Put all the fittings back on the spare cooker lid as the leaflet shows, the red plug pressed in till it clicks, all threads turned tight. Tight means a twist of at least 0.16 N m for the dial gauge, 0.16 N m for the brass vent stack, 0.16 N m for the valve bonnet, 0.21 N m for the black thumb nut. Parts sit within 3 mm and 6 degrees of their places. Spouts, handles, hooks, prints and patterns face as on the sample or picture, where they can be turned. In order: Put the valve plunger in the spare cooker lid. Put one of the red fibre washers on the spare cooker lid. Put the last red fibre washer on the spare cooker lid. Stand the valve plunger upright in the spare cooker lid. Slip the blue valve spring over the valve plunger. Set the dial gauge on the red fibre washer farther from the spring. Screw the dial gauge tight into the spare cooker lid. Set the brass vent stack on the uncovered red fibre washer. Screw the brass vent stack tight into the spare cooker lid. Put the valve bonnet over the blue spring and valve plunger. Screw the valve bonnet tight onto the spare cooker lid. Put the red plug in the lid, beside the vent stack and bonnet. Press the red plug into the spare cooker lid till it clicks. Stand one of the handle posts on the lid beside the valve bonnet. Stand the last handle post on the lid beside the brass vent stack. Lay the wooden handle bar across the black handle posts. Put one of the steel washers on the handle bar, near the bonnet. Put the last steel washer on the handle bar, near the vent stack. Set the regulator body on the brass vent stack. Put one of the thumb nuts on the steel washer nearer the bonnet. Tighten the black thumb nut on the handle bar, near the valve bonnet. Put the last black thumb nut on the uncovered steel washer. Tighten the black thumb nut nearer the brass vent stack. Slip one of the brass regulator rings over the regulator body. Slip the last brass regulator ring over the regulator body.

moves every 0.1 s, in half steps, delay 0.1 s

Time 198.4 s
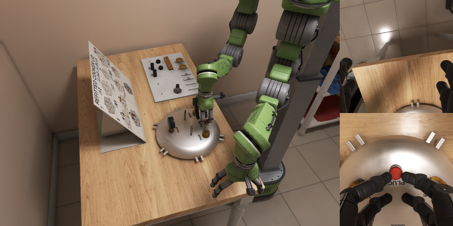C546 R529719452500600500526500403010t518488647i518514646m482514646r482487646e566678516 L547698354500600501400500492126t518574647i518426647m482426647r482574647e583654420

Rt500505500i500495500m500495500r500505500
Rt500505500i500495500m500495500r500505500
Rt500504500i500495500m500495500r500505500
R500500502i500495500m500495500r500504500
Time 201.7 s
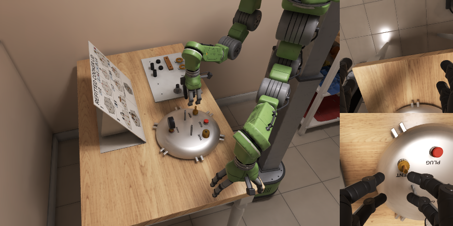C546 R513707478500600499526499403034t518475647i518525647m482525647r482475647e564673529 L547698354500600501400500492126t518574647i518426647m482426647r482574647e583654420

R434502607
R436508609t500501500i500499500
R434510609
R434512609
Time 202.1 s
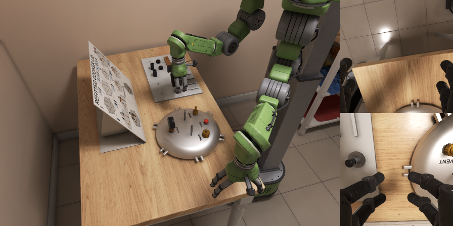C546 R498708501500600499526499403033t518476647i518525647m482525647r482475647e561672537 L547698354500600501400500492126t518574647i518426647m482426647r482574647e583654420

R436516609
R436518609
R434518607
R434520607
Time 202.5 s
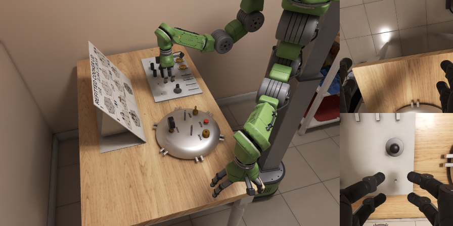C546 R486711521501600499526499403032t518476647i518524647m482525647r482475647e557673541 L547698354500600501400500492126t518574647i518426647m482426647r482574647e583654420

R436522607
R437524605
R440526598
R447528589
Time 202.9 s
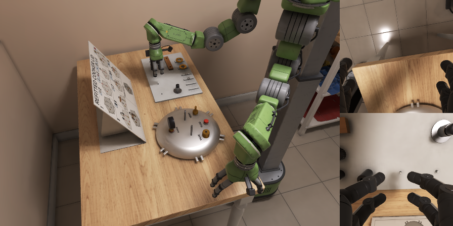C546 R470717546501600499526499403032t518476647i518524647m482525647r482475647e545672549 L547698354500600501400500492126t518574647i518426647m482426647r482574647e583654420

R461526566
R475522543
R489512520
hold
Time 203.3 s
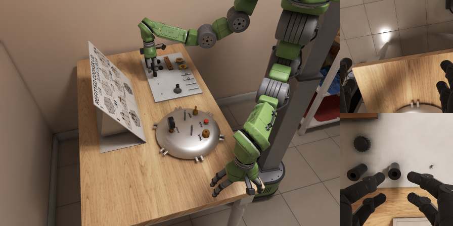C546 R464722556501600500526499403032t518476647i518524647m482525647r482475647e540672553 L547698354500600500400500492126t518574647i518426647m482426647r482574647e583654420

hold
hold
hold
R500500502500498500500
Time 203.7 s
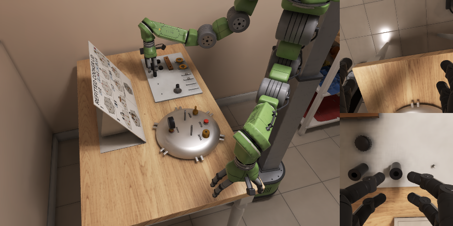C546 R464722556500600500526500403032t518476647i518524647m482525647r482475647e540672553 L547698354500600501400500492126t518574647i518426647m482426647r482574647e583654420

R500508502
R500520502
R502528500
R502526500
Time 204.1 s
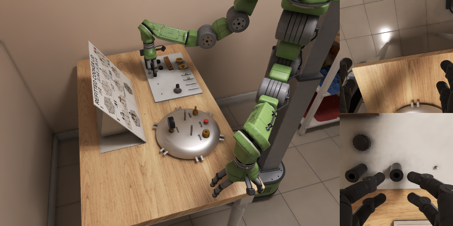C546 R464726556500600500527500404032t518476647i518524647m482525647r482475647e540673553 L547698354500600501400500492126t518574647i518426647m482426647r482574647e583654420

R502518502
R502508502
hold
hold
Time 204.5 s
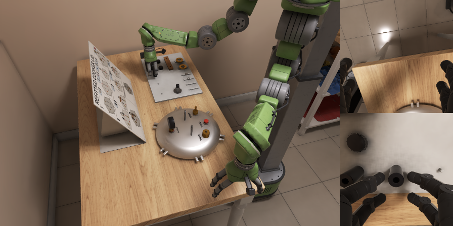C546 R464728556500600500527500404032t518476647i518524647m482525647r482475647e540673553 L547698354500600501400500492126t518574647i518426647m482426647r482574647e583654420

Rt500505500i500495500m500494500r500506500
Rm500489500
Rt500505500i500495500m500495500r500506500
Rt500505500i500495500m500494500r500506500
Rt500503500i500497500m500499500r500502500
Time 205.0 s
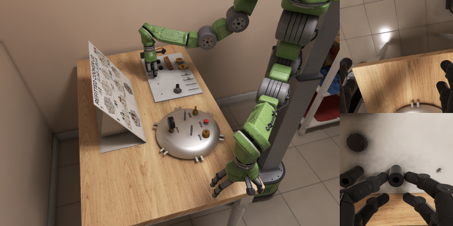C546 R464728556500600500527500404021t518482647i518519647m482518647r482482647e540673553 L547698354500600501400500492126t518574647i518426647m482426647r482574647e583654420

Rt500505498i500492497m500491497r500508497
Rt500511495i500484493m500484493r500515493
Rt500516492i500476489m500477489r500522489
Rt500515493i500478490m500483492r500516492
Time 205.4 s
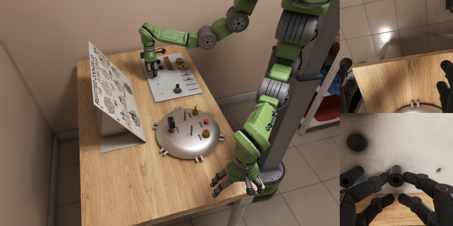C546 R464728556500600500527500404017t518484646i518517646m482505642r482493642e540674553 L547698354500600501400500492126t518574647i518426647m482426647r482574647e583654420

Rt500515494i500477491r500512495
hold
Rt500512496i500481493m500491497r500509497
Rt500508498i500488496m500498500r500502500
R502488502t500507498i500491497m500500501r500500501
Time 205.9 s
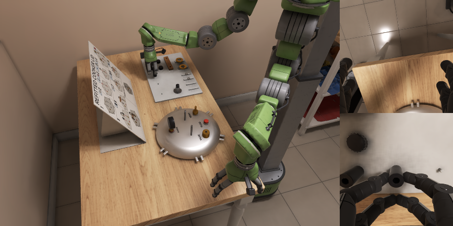C546 R464728556500600500527500404017t518484646i518516646m482505643r482493643e540674553 L547698354500600501400500492126t518574647i518426647m482426647r482574647e583654420

R504470499
R510456478t500507497i500492497r500499500
R523450445t500506498i500493498m500501500
R534452417i500492497m500500499
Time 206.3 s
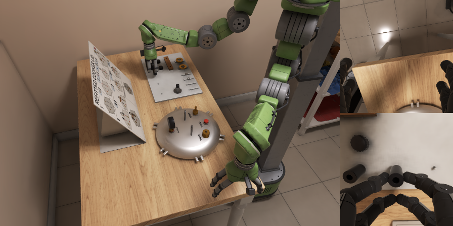C546 R465722553500600500527500404018t518483647i518517646m482506644r482492644e542672550 L547698355500600500400500492126t518574647i518426647m482426647r482574647e583654420

R541456399t500507497i500490496m500498499r500502499
R544462393t500508496i500488495m500496498r500504498
R544468391t500511496i500485494m500493497r500507497
R544470391t500514494i500480492m500490495r500511495
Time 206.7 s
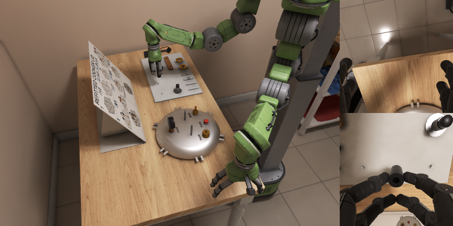C546 R474713530499600500527501404017t518484646i518517646m482506643r482492643e547672542 L547698354500600501400500492126t518574647i518426647m482426647r482574647e583654420

R544472391t500516494i500478491m500488494r500513494
R544474391t500516493i500477490m500487493r500513493
R546476390r500513494
R546476390t500513495i500481493m500491496r500509496
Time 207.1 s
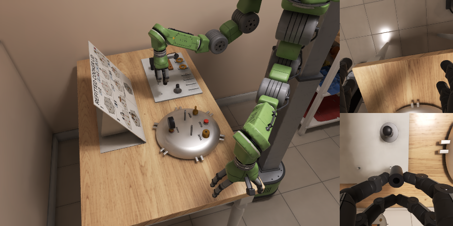C546 R483707506500600501527501404016t518484646i518516646m482505643r482494643e550670534 L547698354500600500400500493126t518574647i518426647m482426647r482574647e583654420

R546478390t500508497i500488496m500498499r500502499
R546478390t500507498i500489497m500499500r500501500
R544480391
R544482391t500509497i500487496m500496499r500503499
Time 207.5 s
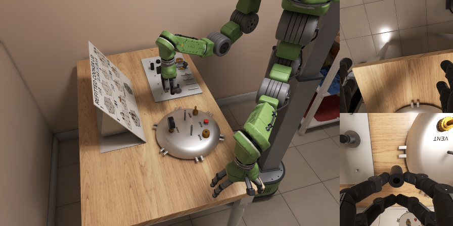C546 R493702481500600501527501404017t518484647i518517647m482506643r482493643e550667523 L547698354500600500400500492126t518574647i518426647m482426647r482574647e583654420

R546482390t500510496i500486495m500495498r500505498
R546484390
R546488390
R542492395
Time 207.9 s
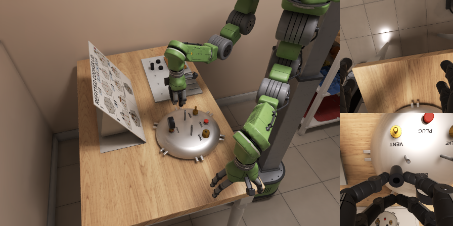C546 R502699457500600501527501404017t518484646i518517647m482505644r482493644e550663508 L547698354500600500400500492126t518574647i518426647m482426647r482574647e583654420

R539498402i500487495m500497498r500504498
R533506423t500508497m500497499r500503499
R524514449
R512512476
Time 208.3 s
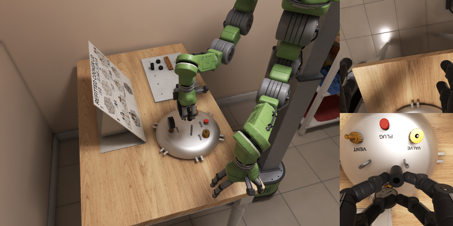C546 R510700437500600501527501404017t518484647i518517647m482506644r482493644e551660497 L547698354500600501400500492126t518574647i518426647m482426647r482574647e583654420

R505504493
R502500502t500507498i500490497m500499500r500501500
Rt500504499i500494498m500503501r500497501
Ri500495498
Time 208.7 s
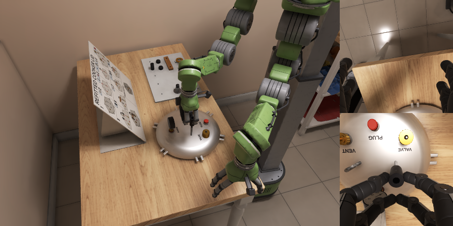C546 R511702435500600500527500404017t518483647i518517647m482506644r482492644e551661497 L547698354500600500400500492126t518574647i518426647m482426647r482574647e583654420

hold
R501500504
R501504506
R501506504
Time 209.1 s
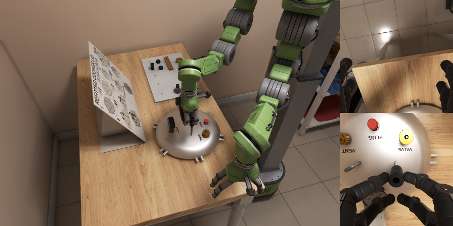C546 R511702435500600500527500404018t518483647i518517647m482508645r482490645e551661497 L547698354500600501400500492126t518574647i518426647m482426647r482574647e583654420

R503506504
R502504502
R502506502
R502506502
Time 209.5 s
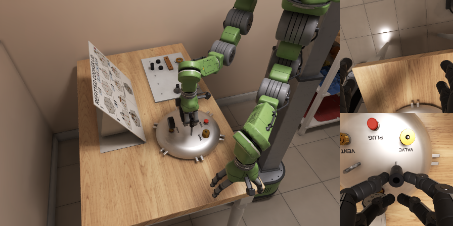C546 R511704435500600500527500404018t518483647i518517647m482508645r482490645e551662497 L547698354500600501400500492126t518574647i518426647m482426647r482574647e583654420

R503504504
hold
hold
hold
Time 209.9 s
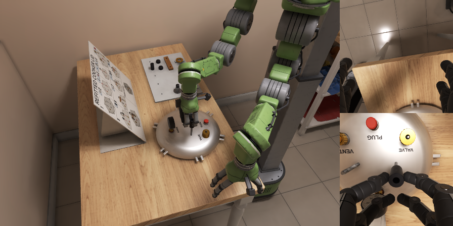C546 R511705435500600500527500404018t518483647i518517647m482508645r482490645e551662498 L547698354500600501400500492126t518574647i518426647m482426647r482574647e583654420

R500516502
R500536502
R503550504
R503556504
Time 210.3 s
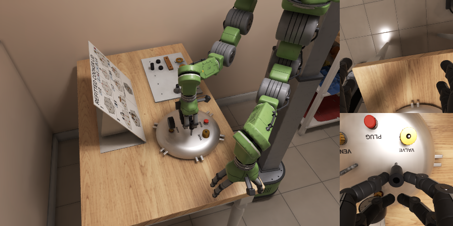C546 R511710435500600500527500404018t518483647i518517647m482508645r482490645e552664498 L547698354500600501400500492126t518574647i518426647m482426647r482574647e583654420

R502548502
R502532502498502502500t500506498i500492498m500499500r500501500
R503516504t500505498i500494498m500501500r500499500
hold
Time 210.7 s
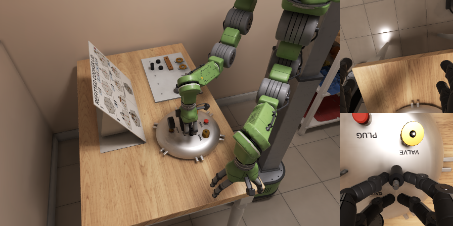C546 R511719435500600500526500403018t518483647i518517647m482508645r482490645e553666500 L547698354500600501400500492126t518574647i518426647m482426647r482574647e583654420

Rm500501500r500499500
Ri500493498m500499500r500501500
Rt500504499i500494499
R500498502t500501500i500498500m500499500r500501500
R500496502t500499500i500501500m500501500r500499500
Rt500499500i500501500m500503500r500497500
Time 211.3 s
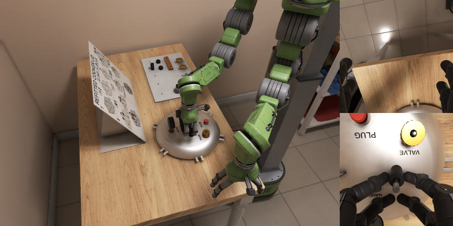C546 R511719435500600500526500403020t518483647i518518647m482508645r482490645e553666500 L547698354500600501400500492126t518574647i518426647m482426647r482574647e583654420

R502494502t500498499i500502499m500504500r500496500
R502478502t500498499i500503499m500504500r500496500
R501460506t500495500i500506500m500508501r500493501
R496438521t500494500m500511501r500491501
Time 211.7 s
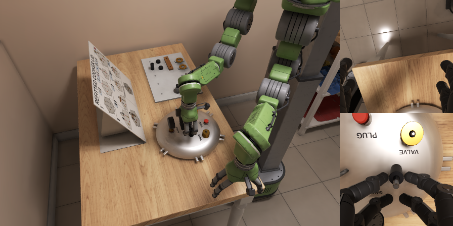C546 R511715435499600500526500403026t518480646i518522646m482513645r482485645e553666499 L547698354500600501400500492126t518574647i518426647m482426647r482574647e583654420

R489426541i500503500m500510501r500491501
R476436569m500507501r500494501
R464458598m500504501
R459476613r500498501
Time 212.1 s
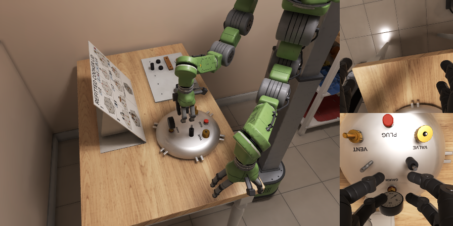C546 R506702449499600499526499403033t518475646i518524647m482523646r482477646e551667507 L547698354500600501400500492126t518574647i518426647m482426647r482574647e583654420

R459486615
R459494615m500501500
R460500617
R460504617
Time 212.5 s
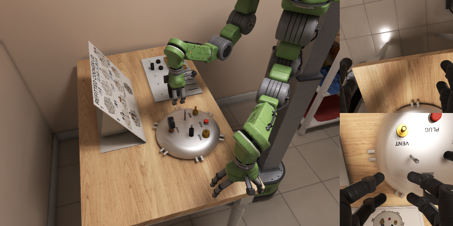C546 R496701473499600499526499403033t518475646i518524647m482524647r482476647e551667521 L547698354500600501400500492126t518574647i518426647m482426647r482574647e583654420

R457506615
R457508615
R459510615
R459512615502500500500
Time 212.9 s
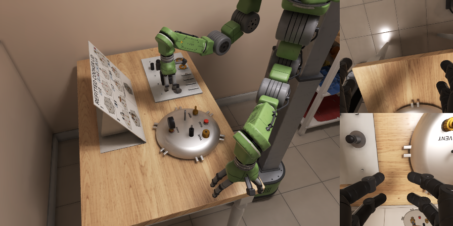C546 R487703498500600499526499403033t518475646i518524647m482524647r482476647e551668532 L547698354500600501400500492126t518574647i518426647m482426647r482574647e583654420

R459514615
R461516614
R461518613
R459518611
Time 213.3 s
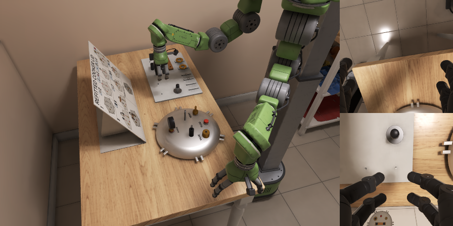C546 R478706522500600499526499403033t518475646i518524647m482524647r482476647e548670541 L547698354500600501400500492126t518574647i518426647m482426647r482574647e583654420

R461520613
R461520613
R461524611
R461526611
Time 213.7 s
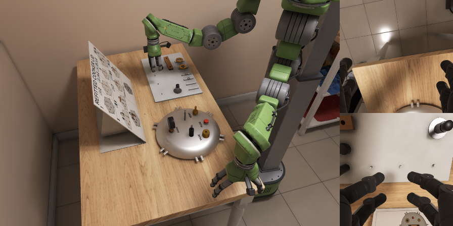C546 R469711547500600499526499403033t518475646i518524647m482524647r482476647e543670549 L547698354500600501400500492126t518574647i518426647m482426647r482574647e583654420

R462528608
R465532600
R469534587
R478532561
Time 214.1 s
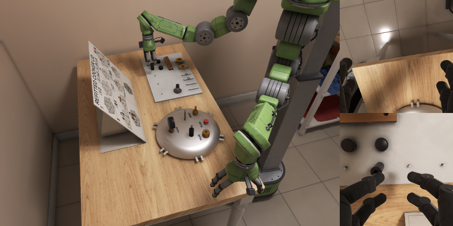C546 R461718568501600499526499403033t518475646i518524647m482524647r482476647e536669558 L547698354500600501400500492126t518574647i518426647m482426647r482574647e583654420

R488526537
R497514515
hold
hold
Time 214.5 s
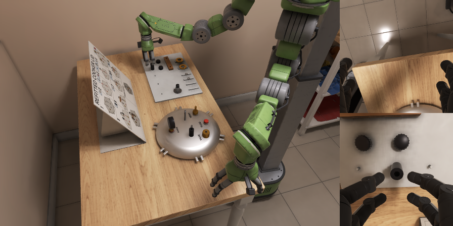C546 R459722573500600499526499403033t518475646i518524647m482524647r482476647e534669560 L547698355500600500400500492126t518574647i518426647m482426647r482574647e583654420

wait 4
R502498500
hold
hold
hold
R500514500
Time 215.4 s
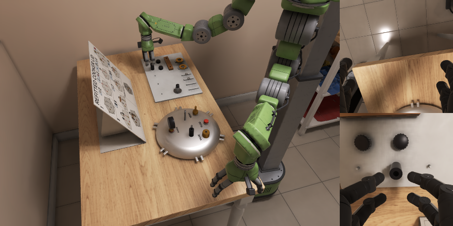C546 R459722573500600500526500403033t518475646i518524647m482524647r482476647e535669560 L547698354500600500400500492126t518574647i518426647m482426647r482574647e583654420

R500528500
R502528500
R502522502
R502514502
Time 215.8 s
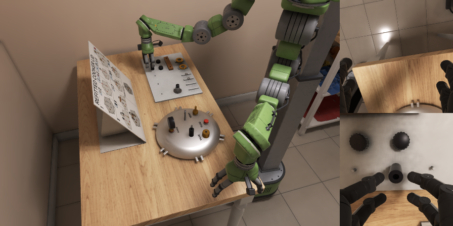C546 R459727573500600500526500403033t518475646i518524647m482524647r482476647e535670559 L547698354500600500400500492126t518574647i518426647m482426647r482574647e583654420

hold
hold
Rt500502500i500497500m500497500r500503500
Rt500508500i500492500m500492500r500505500
Rt500510500i500495500m500495500r500505500
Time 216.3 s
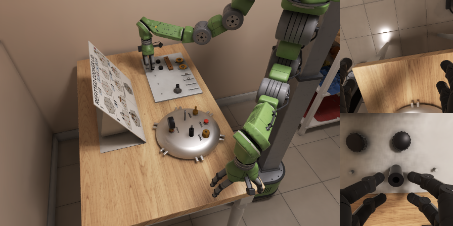C546 R459728573500600500526500403031t518476646i518523647m482523647r482477647e535671560 L547698354500600500400500492126t518574647i518426647m482426647r482574647e583654420

Rt500504500i500495500m500495500r500505500
Rt500504500i500495500m500495500r500505500
Rt500503499i500495499m500496499r500505499
Rt500510496i500487495m500488495r500512495
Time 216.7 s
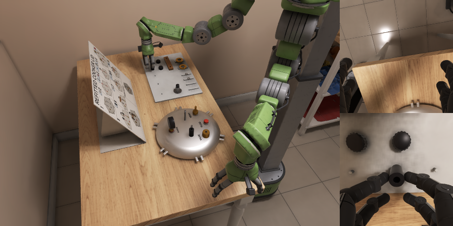C546 R459728573500600500526500403019t518483647i518518647m482516647r482483647e535671560 L547698354500600500400500492126t518574647i518426647m482426647r482574647e583654420

Rt500515493i500479490m500482491r500519491
Rt500516493i500478489m500482491r500518491
Rt500516494i500477490m500488495
Rt500514495i500481493m500493498r500507498
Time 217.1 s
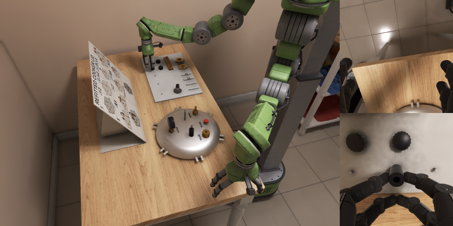C546 R459729573500600500526500403016t518485646i518516646m482506641r482494642e535671560 L547698354500600500400500492126t518574647i518426647m482426647r482574647e583654420

Rt500509497i500488496m500499501r500500501
Rt500507497i500490497m500501501r500499501
R502494500t500507498m500501501r500499501
R504478497t500507498i500490497m500501500r500499500
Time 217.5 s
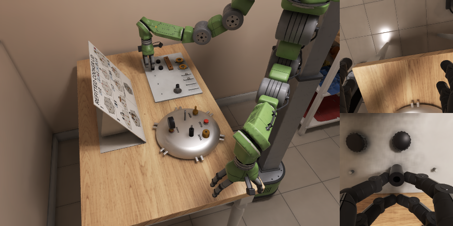C546 R459728573500600500526500403017t518484646i518517646m482507643r482493643e535671559 L547698354500600500400500492126t518574647i518426647m482426647r482574647e583654420

R508458488
R519448458i500491497m500501500
R531446423
R541452399t500508497i500489496m500499500r500501500
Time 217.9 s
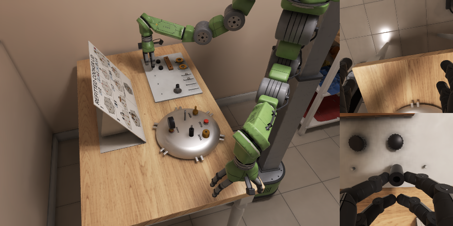C546 R461720566499600500526500403017t518484647i518518647m482508643r482492643e538671556 L547698355500600500400500492126t518574647i518426647m482426647r482574647e583654420

R545458388t500509496i500487495m500498499r500502499
R547464384t500510496i500486495m500496499r500504499
R547468384i500485494m500495498r500505498
R547470384t500512495i500483493m500494497r500506497
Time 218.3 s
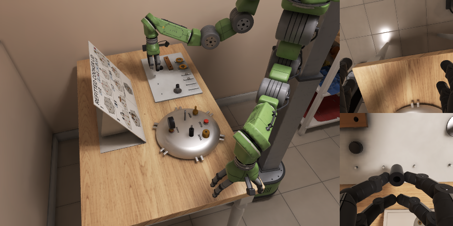C546 R471711542499600500526501403017t518485646i518517647m482507643r482493643e546672546 L547698354500600501400500492126t518574647i518426647m482426647r482574647e583654420

R547472386t500511495
R549474384i500484494m500496498r500504498
R548476382m500496498r500504498
R549478384t500512495i500482493m500494497r500506497
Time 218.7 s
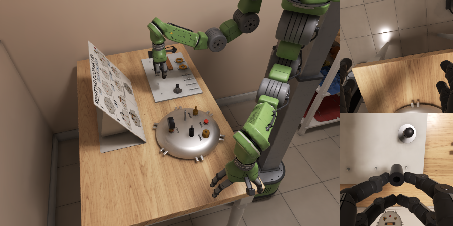C546 R481705517499600500526501403016t518485646i518517646m482506643r482494643e550670538 L547698354500600500400500493126t518574647i518426647m482426647r482574647e583654420

R547478384t500514494i500480491m500492496r500508496
R547480386t500513495i500481492m500493497r500507497
R549480384t500514494i500479491m500491496r500509496
R549484384
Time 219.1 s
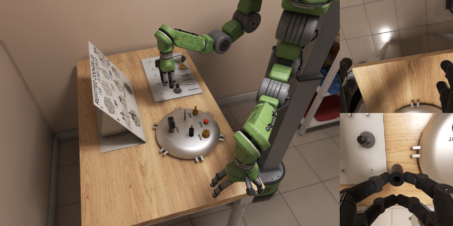C546 R490701494499600501526501403016t518485646i518517646m482506642r482494642e552667531 L547698354500600500400500492126t518574647i518426647m482426647r482574647e583654420

R547488386
R546494390
R541500401
R530510430
